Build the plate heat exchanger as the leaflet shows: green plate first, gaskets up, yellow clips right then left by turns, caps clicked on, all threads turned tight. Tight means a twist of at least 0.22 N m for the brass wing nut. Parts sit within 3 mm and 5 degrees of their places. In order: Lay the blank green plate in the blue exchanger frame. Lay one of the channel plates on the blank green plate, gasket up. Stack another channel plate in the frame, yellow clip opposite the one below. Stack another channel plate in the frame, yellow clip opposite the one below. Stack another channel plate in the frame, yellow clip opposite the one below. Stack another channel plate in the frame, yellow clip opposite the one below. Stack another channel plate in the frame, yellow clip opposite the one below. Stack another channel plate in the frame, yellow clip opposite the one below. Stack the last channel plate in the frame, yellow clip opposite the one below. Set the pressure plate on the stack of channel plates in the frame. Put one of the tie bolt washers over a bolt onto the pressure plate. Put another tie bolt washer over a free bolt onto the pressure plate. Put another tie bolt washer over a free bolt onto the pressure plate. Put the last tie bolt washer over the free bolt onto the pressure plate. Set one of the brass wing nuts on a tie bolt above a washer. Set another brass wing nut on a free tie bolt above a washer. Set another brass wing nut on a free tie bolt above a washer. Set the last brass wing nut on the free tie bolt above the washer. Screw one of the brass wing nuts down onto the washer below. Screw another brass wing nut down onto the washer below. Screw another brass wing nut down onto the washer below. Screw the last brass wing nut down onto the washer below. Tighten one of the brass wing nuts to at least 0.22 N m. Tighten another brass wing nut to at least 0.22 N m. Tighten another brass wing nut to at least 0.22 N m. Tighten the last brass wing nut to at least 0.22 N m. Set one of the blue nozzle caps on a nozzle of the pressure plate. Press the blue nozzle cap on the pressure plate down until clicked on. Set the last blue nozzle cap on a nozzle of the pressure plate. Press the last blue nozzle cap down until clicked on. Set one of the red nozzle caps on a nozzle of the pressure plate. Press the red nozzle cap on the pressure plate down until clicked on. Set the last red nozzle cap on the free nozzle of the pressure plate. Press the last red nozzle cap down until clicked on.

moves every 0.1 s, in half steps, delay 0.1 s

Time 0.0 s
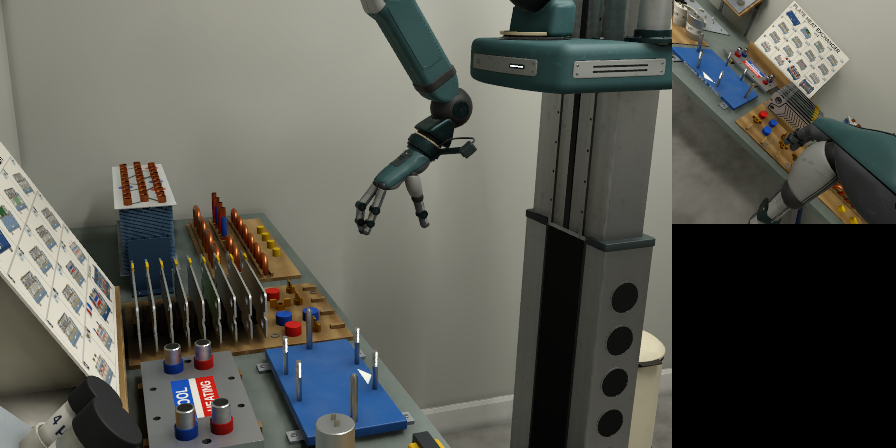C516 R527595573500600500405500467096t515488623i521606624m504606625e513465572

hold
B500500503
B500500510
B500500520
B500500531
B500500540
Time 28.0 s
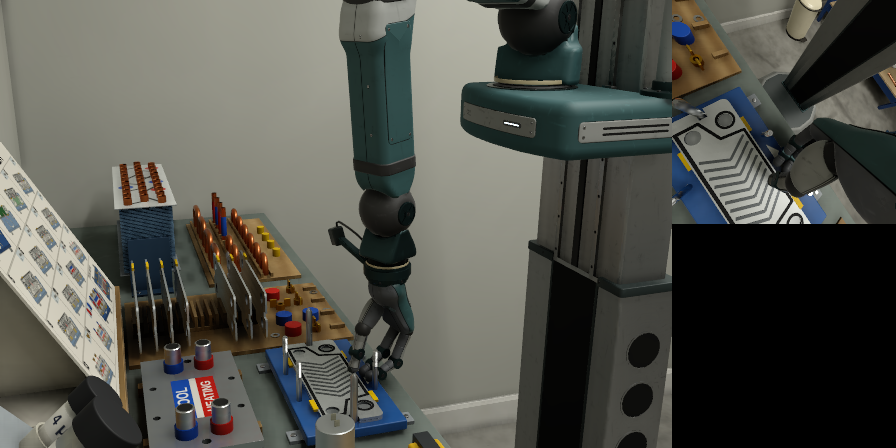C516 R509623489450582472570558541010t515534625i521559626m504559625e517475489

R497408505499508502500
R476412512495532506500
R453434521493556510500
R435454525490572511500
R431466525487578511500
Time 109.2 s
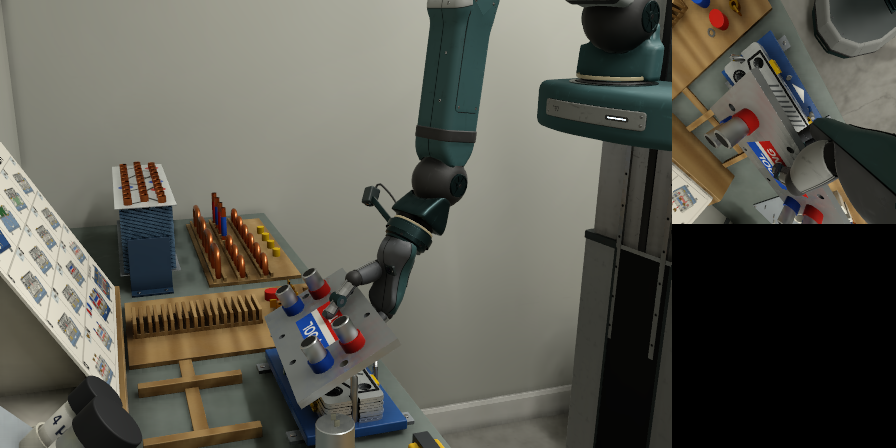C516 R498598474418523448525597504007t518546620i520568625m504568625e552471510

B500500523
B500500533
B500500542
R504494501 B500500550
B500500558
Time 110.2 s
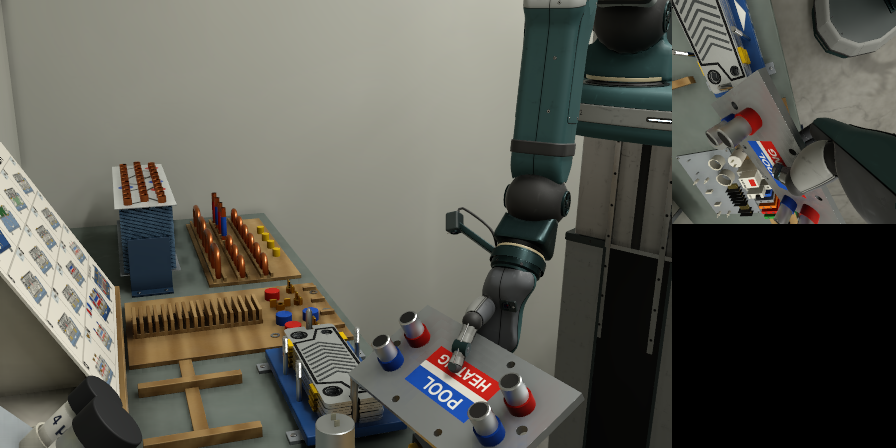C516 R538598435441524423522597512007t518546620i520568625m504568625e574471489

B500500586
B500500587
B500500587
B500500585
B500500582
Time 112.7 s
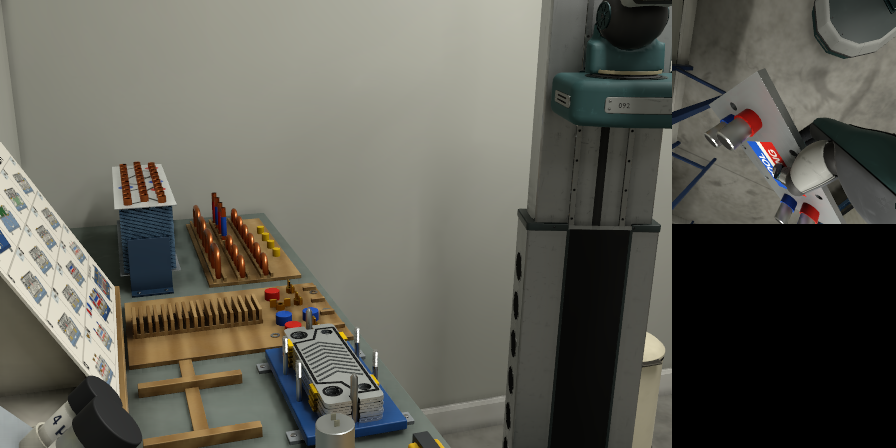C516 R645597443505523403509597524007t517546620i521568625m504568625e641471506

B502500485
B501500474
R498494504 B500500462
B499500452
R496496500 B500500442
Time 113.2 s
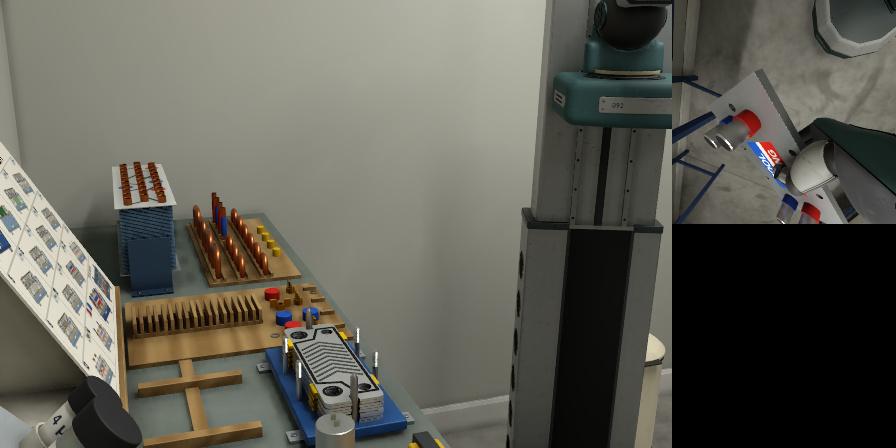C516 R632597441497523403511597523007t517546620i521568625m504568625e634471506

B500500434
B500500427
B500500422
R499494504 B500500418
B500500416
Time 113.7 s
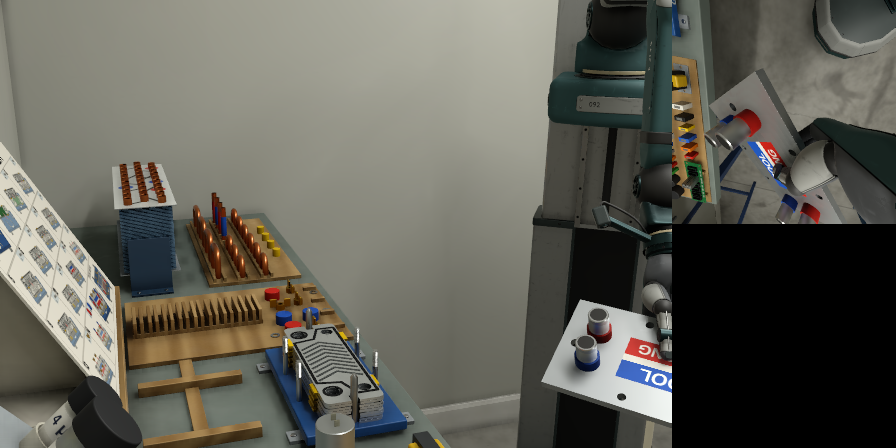C516 R592597446473523407516597520007t517546620i521568625m504568625e612471508

B500500415
B500500416
Rm501492497 B500500419
B500500422
B500500428
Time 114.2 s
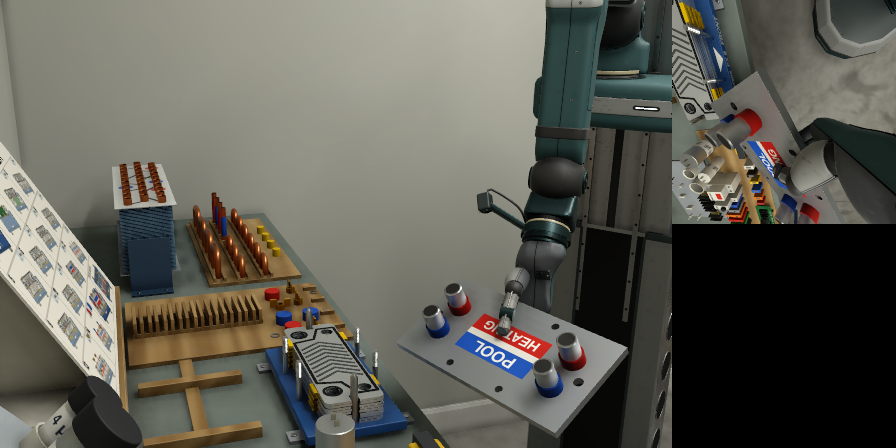C516 R549598464447523419521597514007t517546620i521568625m504568625e586471517

B500500434
Rt501513493 B500500443
R503494500 B500500452
B500500463
B500500474
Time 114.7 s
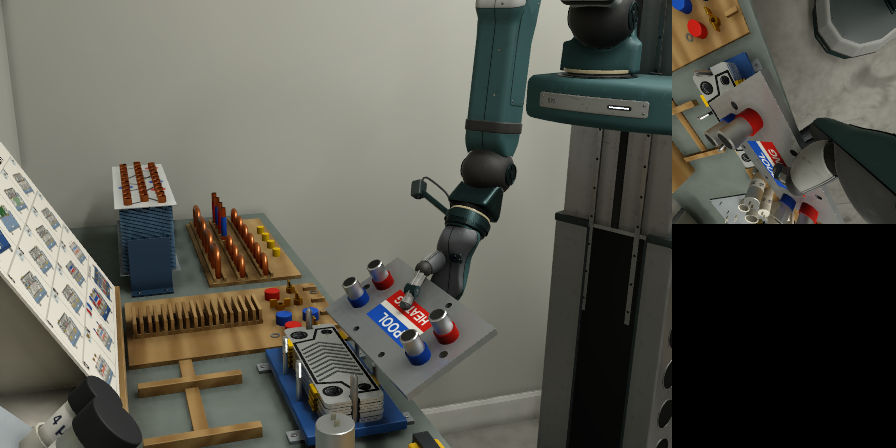C516 R522598484431524432523597510007t517547620i521568625m505568625e569471529

R503496500 B500500485
R504496499
hold
hold
hold
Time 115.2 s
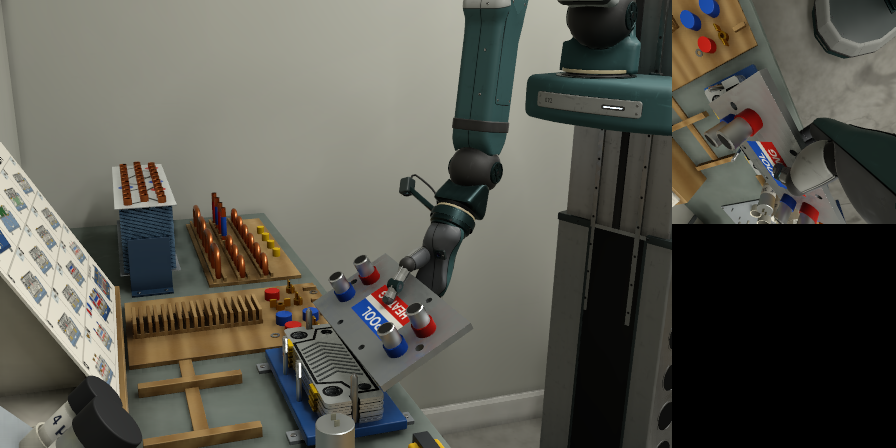C516 R519598487428523434524597509007t517547619i521568625m505568625e565471532

hold
R496496504496502504500
R486496506493502507500
R472498508487506513500
R459500509480508517500
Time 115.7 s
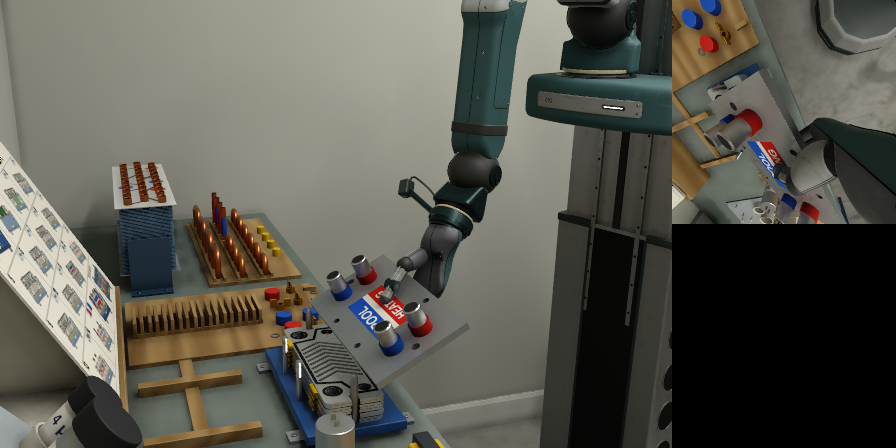C516 R517598488427519434521598505007t517547619i521568625m505568625e565472532

R452502514476510521500
R448502515476510524500
R448500515476510524500
R452502514480508522500
R467506510486506517500
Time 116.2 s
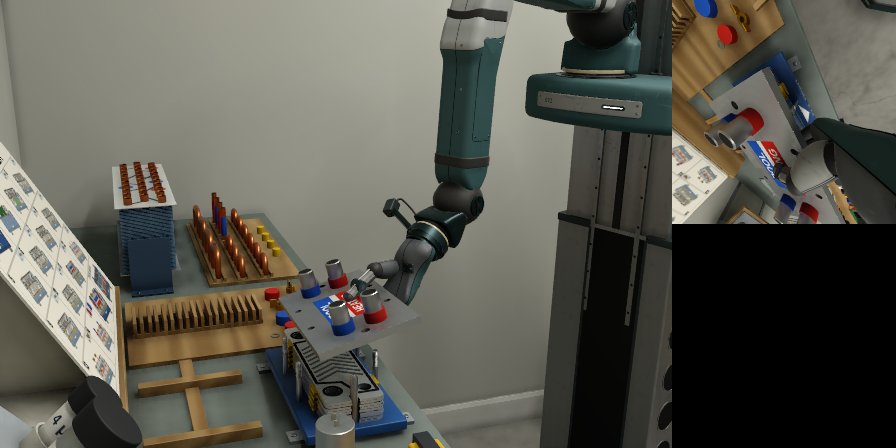C516 R504598491421493439503599485007t517547619i521568625m505568625e558484534

R483510505491502508500t501512494
R496506504496502504500
hold
hold
hold
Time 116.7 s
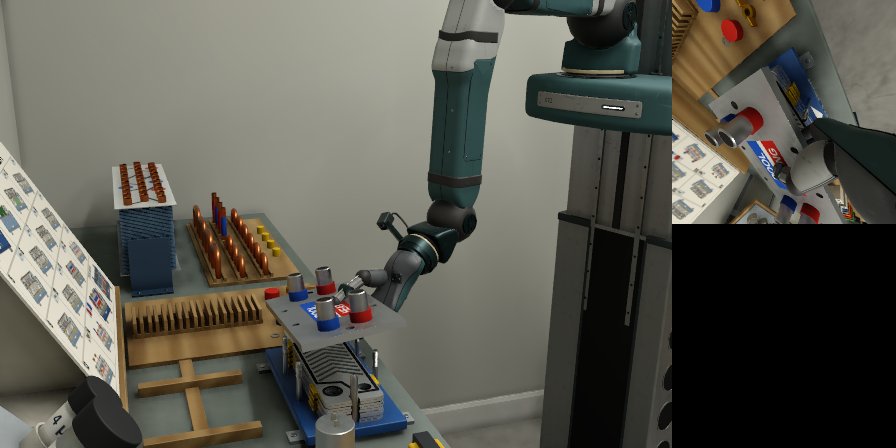C516 R500600492420486442497598480006t518547619i521569625m505568625e555491535

hold
hold
hold
hold
R500494500
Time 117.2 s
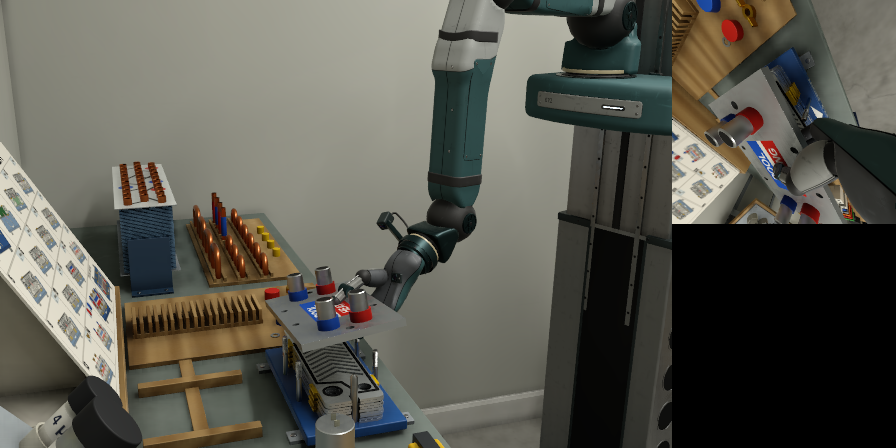C516 R500600492420486441497598480006t518547619i521569625m505568625e555491535

hold
hold
R501498501497500503500
R500500503494500506500
R499504504493500507500
R497502503493500507500
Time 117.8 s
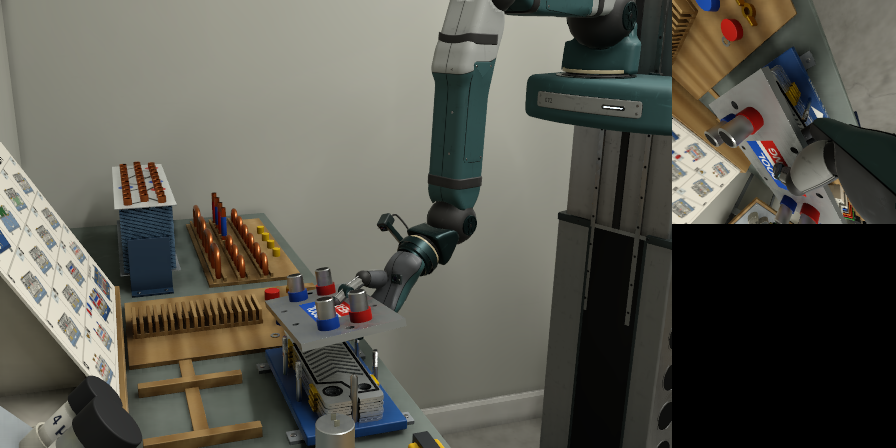C516 R500600492420484442495598479006t518547619i521569625m505568625e555492534

R500500503
hold
hold
R500500500
R500506500
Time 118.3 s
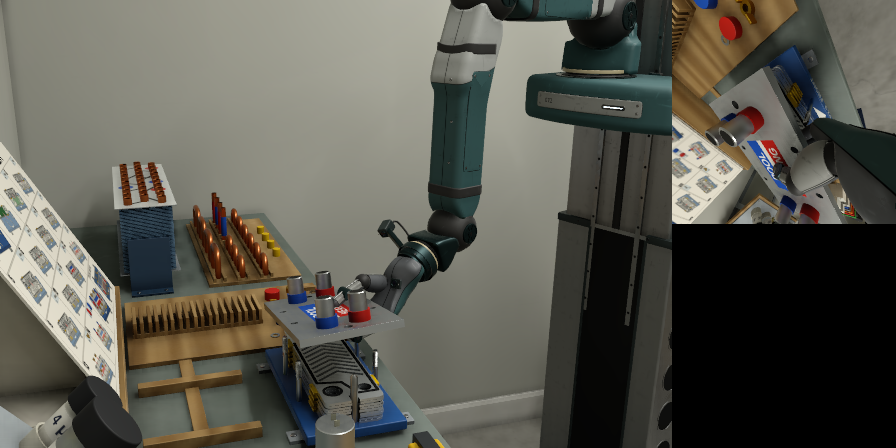C516 R500601493421480443493597477006t518547619i521569625m505568625e555495534

R500512500
R501514501
R504520501500500500500
R503526503501498501500
R506532503501498501500t500509496
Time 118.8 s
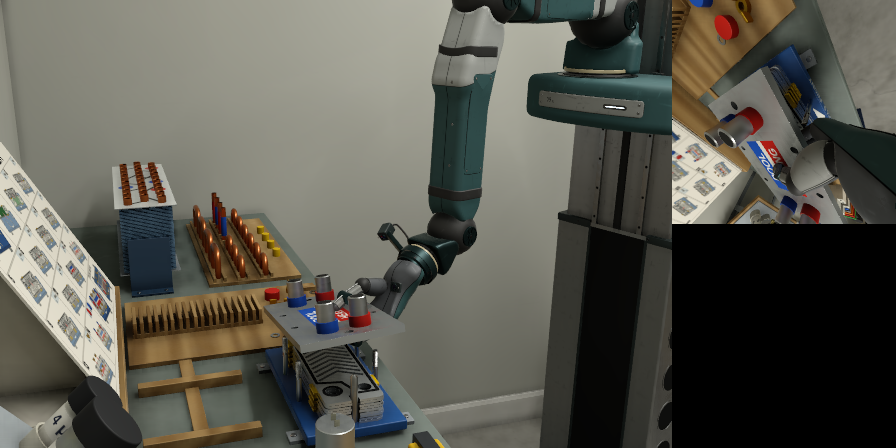C516 R500603492420481443494597477006t518547619i520568625m505568625e555496534

R503522500m500491497
R506520500t500510495m500493497
R504524499t500512494
Rt501512494m500494497
R503520500
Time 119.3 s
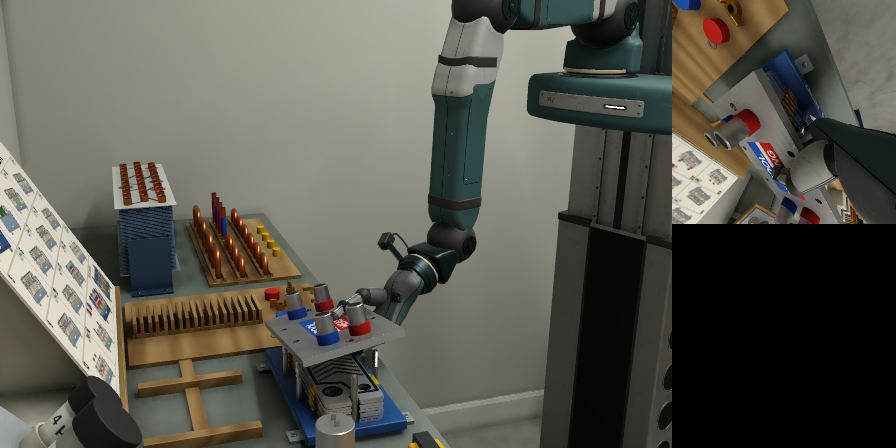C516 R500607492420482443495597477006t517544621i520565625m504564625e554500534

R503518500
hold
R503518503501498504500t500511495i500491497m500498497
R501508501504500499500t500504498i500497499m500499499
R500498503507500493500t500499500i500501500m500501500
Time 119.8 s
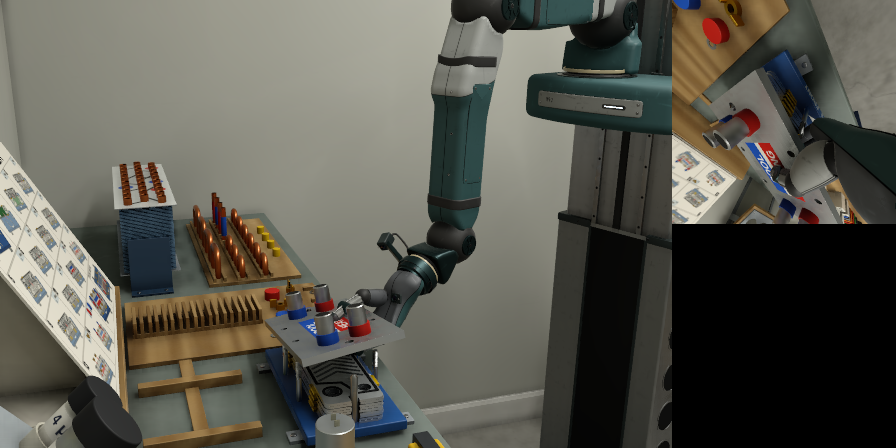C516 R500608492420484442496598478006t518542621i520564624m504562626e555500534

R501496501510500490500t499497500i500503500m500503500
R503494500513498490500i500502500m500502499
R501494499514498489500m500500499
R496492496514498489500
R499496496513498487500i500494499m500493498
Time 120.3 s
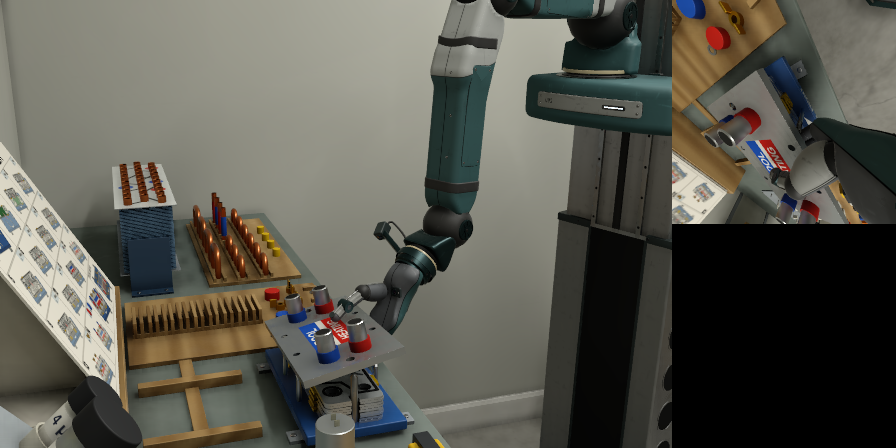C516 R500608492419498441506599488018t518539621i520573625m504572628e555493534

R500496494513500487500i500493499m500491497
R500496494511500486500i500492498m500490496
R500496494511500486500i499491498m500488496
R503498494513498487500i499490498m500487496
R507500496513498487500i499490498m500487496
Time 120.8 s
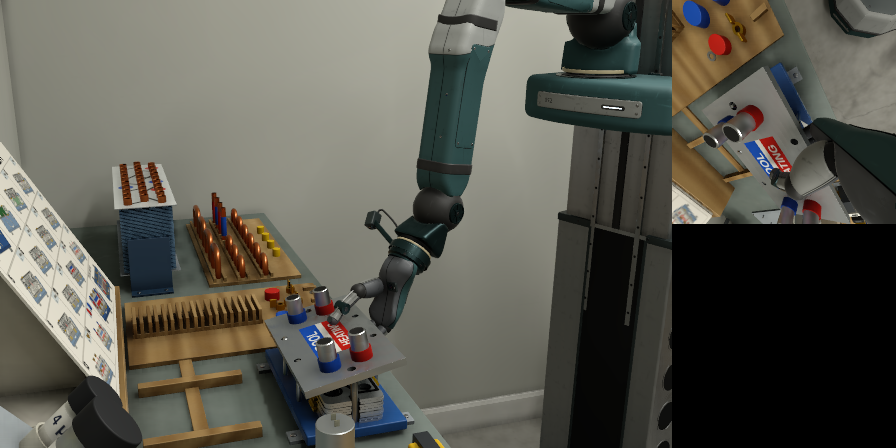C516 R500609491421515441519598500018t517539621i520572625m505572627e556487535

R514502500i500490498m500487496
R524504504501500496500i500490498m500487495
R527508507m500487495
R527512507500498500500
R525514509
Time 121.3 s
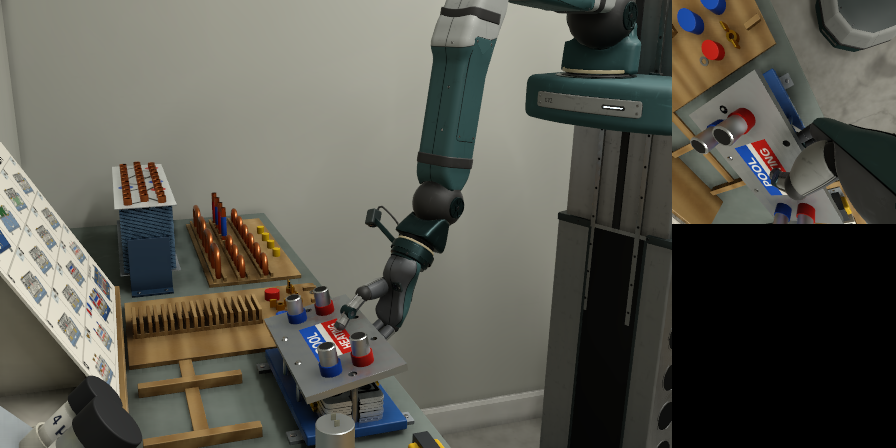C516 R503611491422523441525597506012t517539621i520565624m504565625e557485534

R527516507500498500500i500498499
R524518507501498499500i500501500m500496499
R523520506i500504501m500498499
R520516506500498500500i500503501m500497499
R524516507500498500500i500502501m500498499
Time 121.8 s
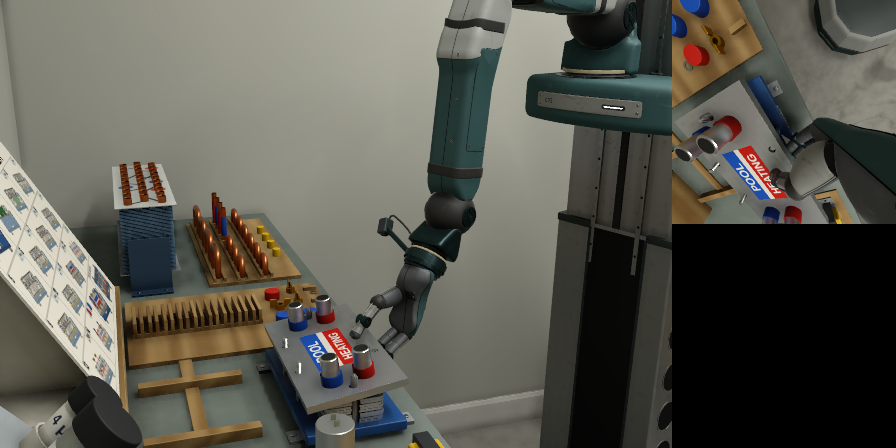C516 R509615493424524440525597507009t517538621i520563623m504562625e558488533

R524508507m500496499
R528502509500498500500i500499500m500496498
R534496512500496500500i500497500
R538488510500496500500
R538466510500496500500t500497501m500503501
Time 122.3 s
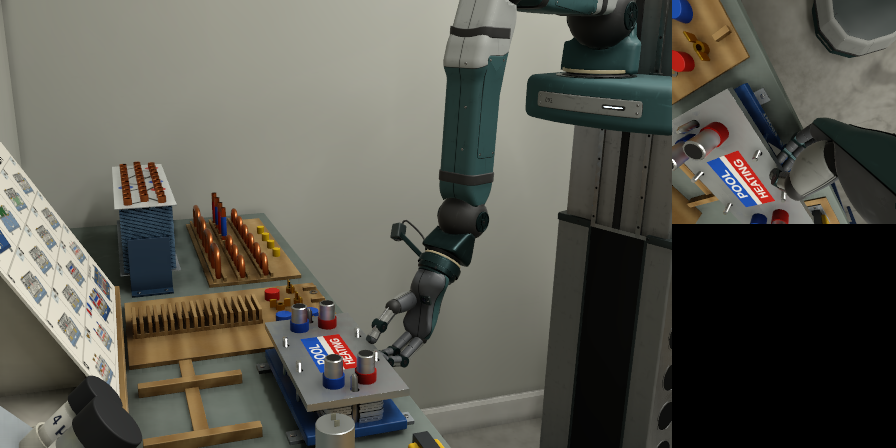C516 R515617495425523438524597507010t517539621i520565624m504562624e559489531

R535446510500496500500t499493502i501501501m500505502
R525446509t498491502i501502501m500505501
R517462506t498492502i501503501m500502500
R507482501
Rt499497501
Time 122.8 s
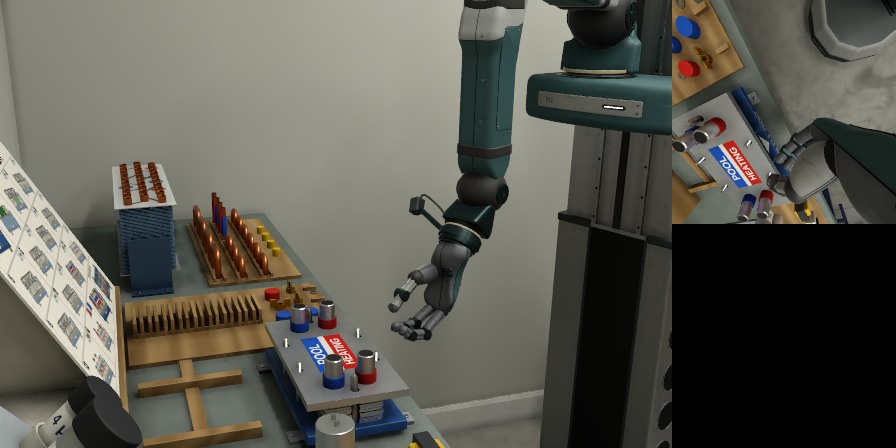C516 R523607497427523436524597508020t516531623i521565625m504566625e562478532

R500500500500500500500
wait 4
R500502500
hold
hold
hold
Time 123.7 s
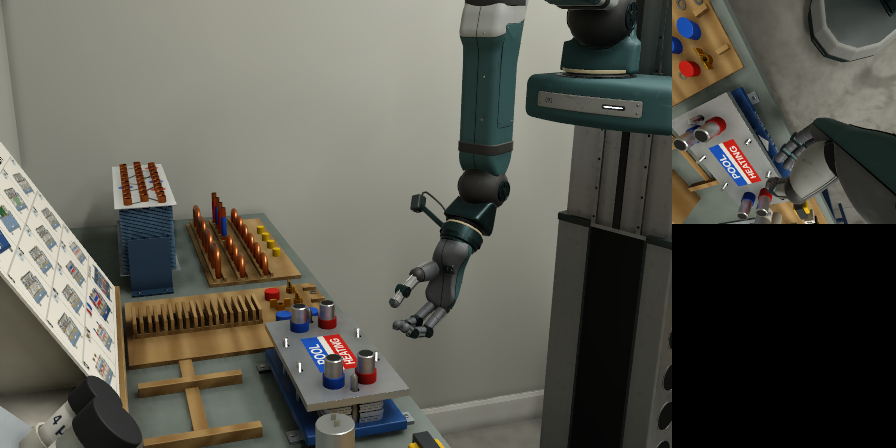C516 R523607497427523436524597508024t515528624i521566625m504566625e562478532

Rt500498500i500502500
Rt500490502i499512502m500493496
Rt500477502i497523502m501481478
Rt500470500i495532499m501479462
Rt500471497i497527497m500485461
Rt500480497i496518496m500496473
Rm501499490
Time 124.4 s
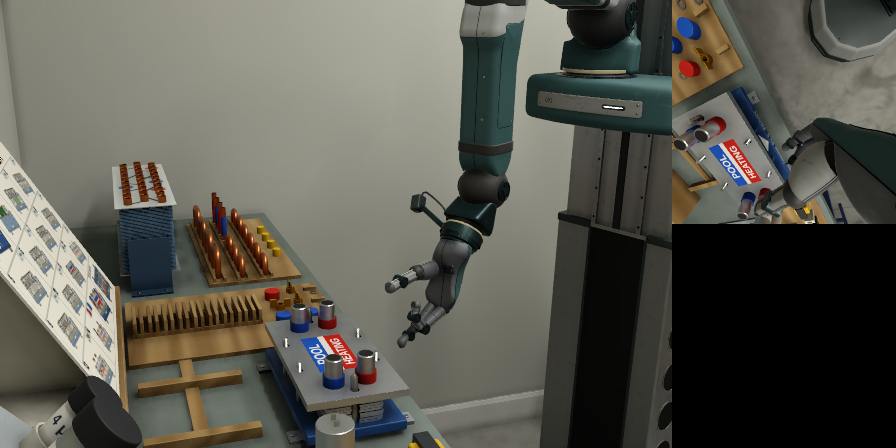C516 R523607497427523436524597508058t515498625i517599626m505544589e562478532

Rm501500494
Rm501500496
R503498500499502499500t500511501i500489501
R509498497494508494500t500516501
R521496496489516486500t500514499i500487500
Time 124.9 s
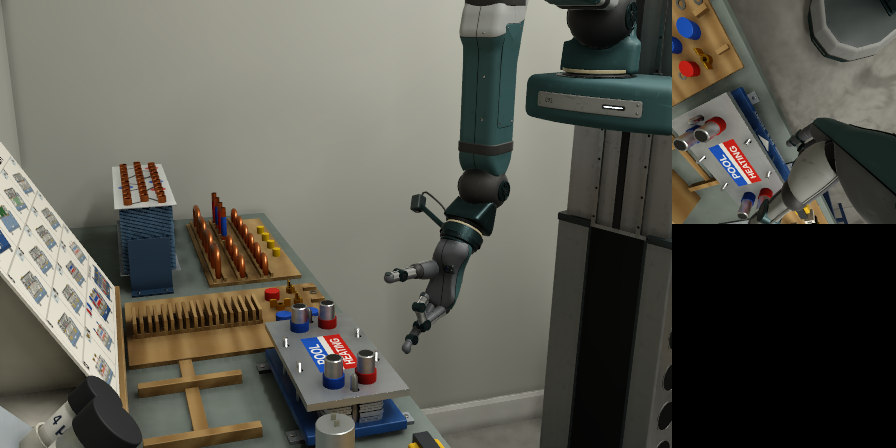C516 R523607497426524436525597507068t515490624i515603625m506544575e562478532

R535494493480528477500t500510494i500487490
R550490493475538469500t500511487i500486484
R558488491471546462500t501511484i501489484
R564486488469550457500t501510488i501491491
R565486486468552456500t501512493i501490497
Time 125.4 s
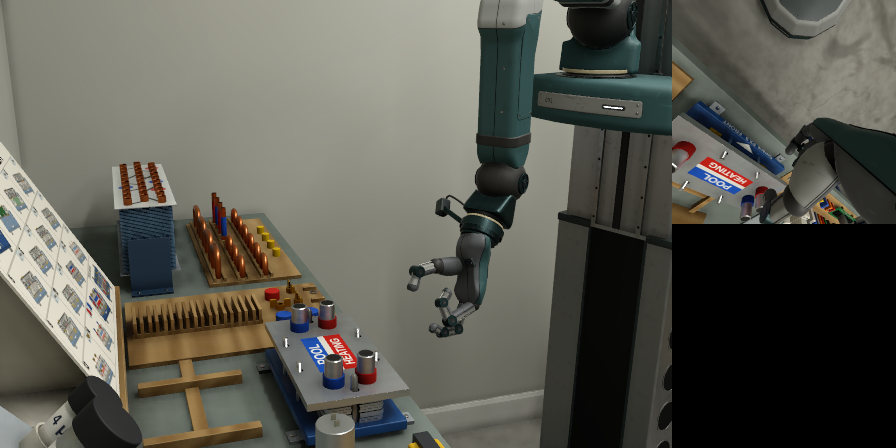C516 R532605496418531453544588481033t516513613i516579610m506544574e568474528

R565486486469554454500i501488500
R564486488471554453500t501511499i501489500
R562486489472554454500i501495500
R561486488474554453500i501497500
R558486488475554454500t500501500
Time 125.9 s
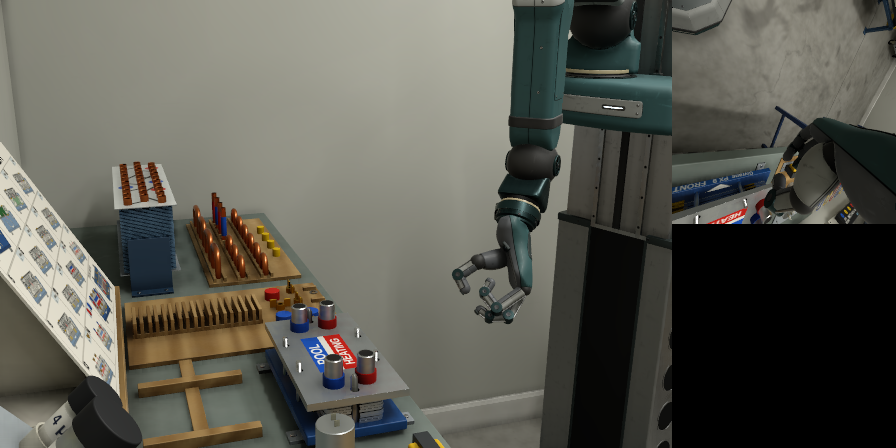C516 R548602495419555481553557437011t517528606i518564608m506544574e578466525

R560486489476556453500t500497499i501495498m500500499
R558486491476556453500t500499500i499499500m499500500
R558486491476556453500t500502499i500497499m500500499
R555488491479558453500t501507498i501495498m500500497
R554488492479558453500t500501500i500500499m500500501
